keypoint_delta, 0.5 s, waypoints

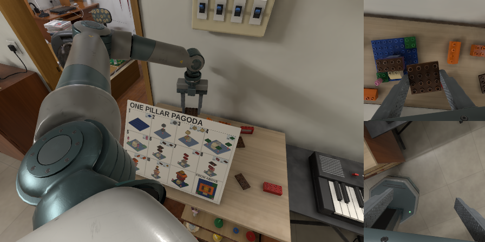R 478 369 -85, 0 100 0, 61 0 -79, 128. L 44 563 631, 0 100 0, 99 0 -12, 63. Base. Head 52 45. Camera 1474, 0 71 71, 100 0 0

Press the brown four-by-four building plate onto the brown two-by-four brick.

R500501500 L423523540489501496510500502 B500500500 E500500
